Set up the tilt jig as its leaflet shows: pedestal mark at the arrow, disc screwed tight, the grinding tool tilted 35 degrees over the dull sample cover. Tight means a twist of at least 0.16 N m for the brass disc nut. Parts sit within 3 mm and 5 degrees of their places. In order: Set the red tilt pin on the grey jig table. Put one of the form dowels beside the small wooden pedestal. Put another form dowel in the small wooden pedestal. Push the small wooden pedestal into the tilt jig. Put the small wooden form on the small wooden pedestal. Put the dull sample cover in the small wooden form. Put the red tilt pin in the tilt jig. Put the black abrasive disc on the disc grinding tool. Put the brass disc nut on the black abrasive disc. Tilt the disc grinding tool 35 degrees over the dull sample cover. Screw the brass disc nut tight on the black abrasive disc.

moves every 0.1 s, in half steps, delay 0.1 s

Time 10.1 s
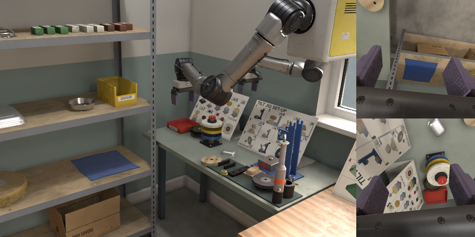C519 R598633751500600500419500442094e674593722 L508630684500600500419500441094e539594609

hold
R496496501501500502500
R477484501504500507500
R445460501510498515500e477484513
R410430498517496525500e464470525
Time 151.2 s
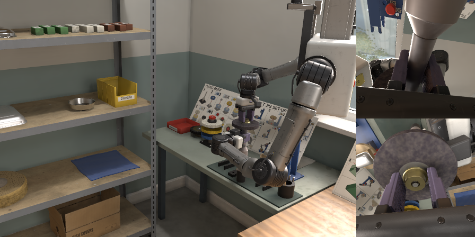C519 R580642659500600499422499438036e606607736 L584662661576500565435501576024e587658560

R500498500500388500500
R498498500500388500500
R498500500500388500500
R500500500500388500500
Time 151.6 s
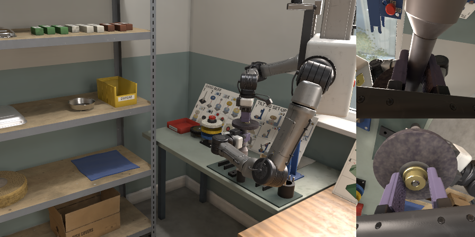C519 R580642659500600499491499400036e604601737 L584662661576500565435501576024e587658560

R500500500500388502500
R500500500498390502500
R498498500500390500500e490468505
R500498500500388500500
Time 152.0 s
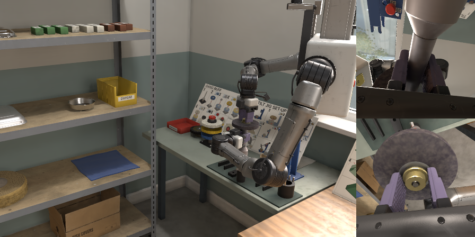C519 R581642659500600499566499425036e602595738 L584662661576500565435501576024e587658560

R498498500500388502500
R500500502500390502500
R500500500500388502500
R498500500500388500500e490468499
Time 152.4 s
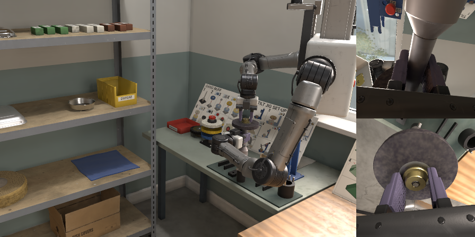C519 R581642659500600499600500496036e600589738 L584662661576500565435501576024e587658560

R500500500500390500500
R498498502500390502500
R500498502500390502500
R500500500500396500500
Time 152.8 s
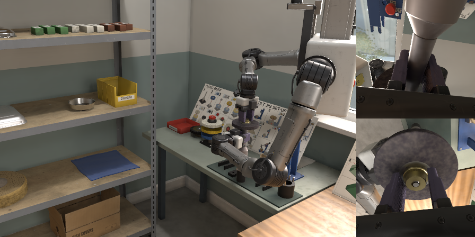C519 R581642659500600499573501569036e598583738 L584662661576500565435501576024e587658560

R498500500500432500500
hold
hold
hold
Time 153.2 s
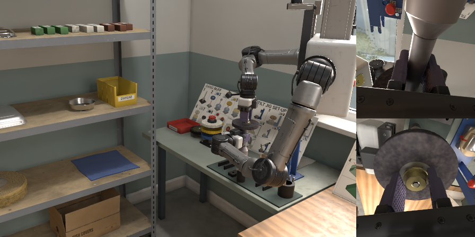C519 R581642659500600499549501587036e598581738 L584662661576500565435501576024e587658560

R500498500500456500500
R500500500500410502500
R498500500500390502500
R500500500500390500500e492468497
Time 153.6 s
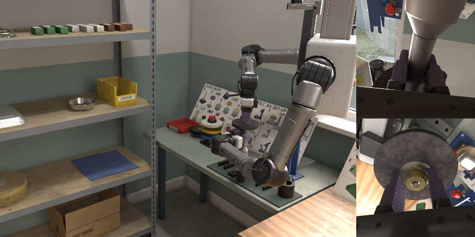C519 R581642659500600499500501600036e597579737 L584662661576500565435501576024e587658560

R498498502500390500500
R498498502500388502487
R500500500498388502500
R500500500500404500500
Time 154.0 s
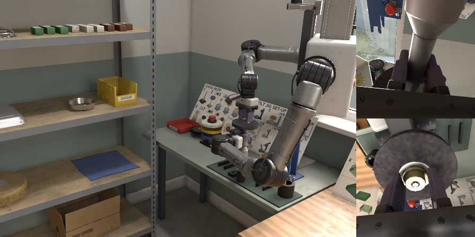C519 R581642659500600499428501570036e596573736 L584662661576500565435501576024e587658559

R498500500500478500500
R498498500500558500500
R500498502500602500500
R500500500500612498500
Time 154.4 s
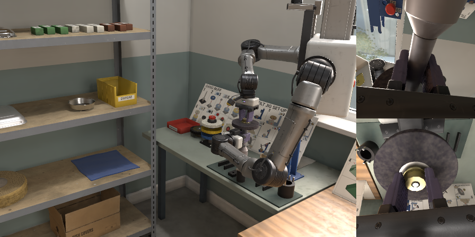C519 R581642659500600499444501583029e596575737 L584661661576500565435501576024e587658560

R498500500500612498500
R498498500500612498500
R498500500500610500500e506520506
R500500500500610500500
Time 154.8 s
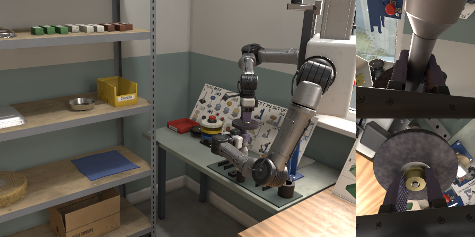C519 R581642659500600499521501598029e597580738 L584662661576500565435501576024e587658560

R498500500500612500500
R498500500500614498500
R498500500500612498500e506522504
R500498500500612500500
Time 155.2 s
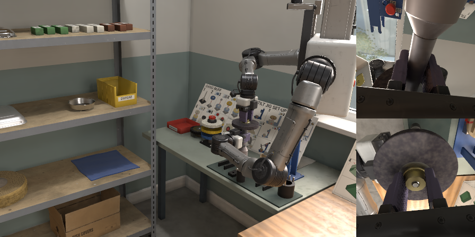C519 R581642659500600499585500552029e599585738 L583662661576500565435501576024e587658560

R500500500500612500500
R498500500500610498500
R498500500500610498500
R498498500500612498500
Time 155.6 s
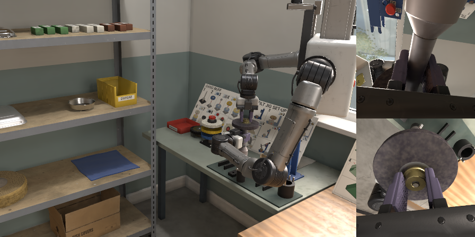C519 R580642659500600499597500475029e600591738 L584662661576500565435501576024e587658560

R500500500500612498500e508524501
R498500500500612498500
R498500500500612500500
R498500500500610500500
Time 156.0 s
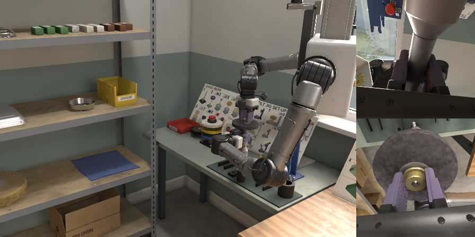C519 R580642659500600499548499412029e602596738 L584662661576500565435501576024e587658560

R500498502500610498500
R500498502500610498500e510526497
R498500500500612500500
R498500500500612500500
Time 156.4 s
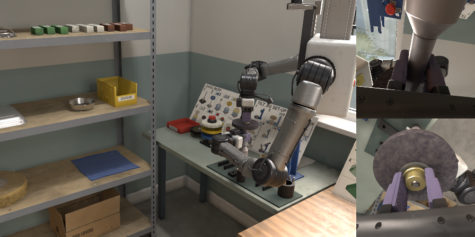C519 R581642659500600499470499405029e604603737 L584661661576500565435501576024e587658560

R498500500500612500500
R500500500500612500510e512532493
R500500500500612500507
R500500500500596498500
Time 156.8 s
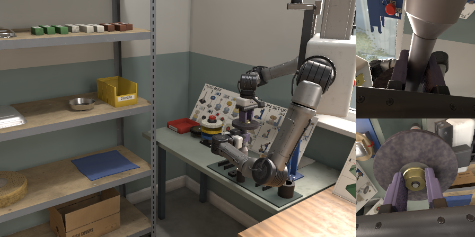C519 R581643659500600499410500456029e607610735 L584662661576500565435501576024e587658560

R498500500500522500500
R498498502500440500500e493476509
R498498502500396502500
R498500500498388502500
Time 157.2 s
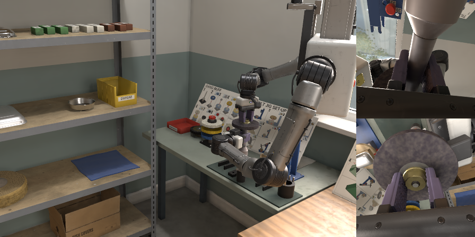C519 R580642659500600500422500438036e606607736 L584662661576500565435501576024e587658560

R500500500500388500500
R500500500500390500500
R498498500500390500500e486462507
R498498500500388502500
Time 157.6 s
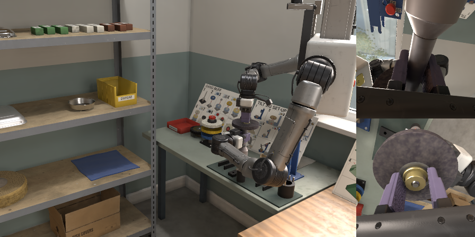C519 R580643659500600499491499400036e604601737 L584662661576500565435501576024e587658560

R500500500500388502500
R500500500500388500500
R500500500500390500500
R498498500500390500500
